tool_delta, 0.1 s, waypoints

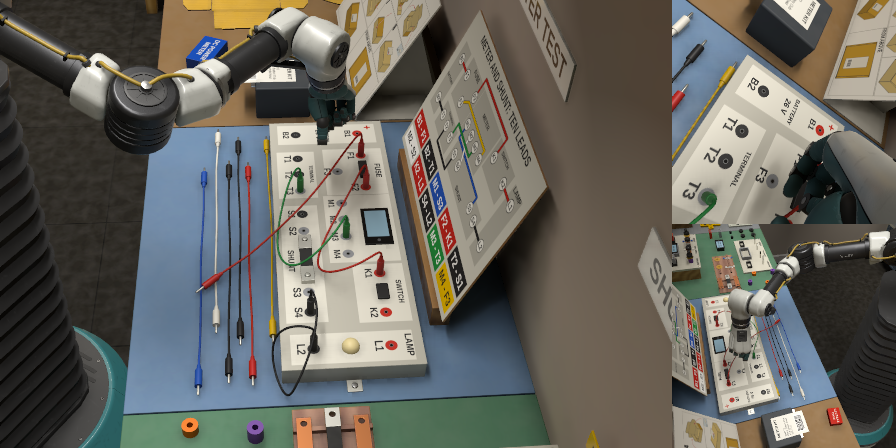R 13 999 1242, 8 94 -34, 8 33 94, 8, tips 18 30 106, 18 63 108, 6 43 74, -10 40 66, -21 39 59. Base. Camera 1131, 2 69 72, 100 -3 0

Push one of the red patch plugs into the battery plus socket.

R522460512497517478501t500500500i500501500m500500499r500500499l500500500 B500500500
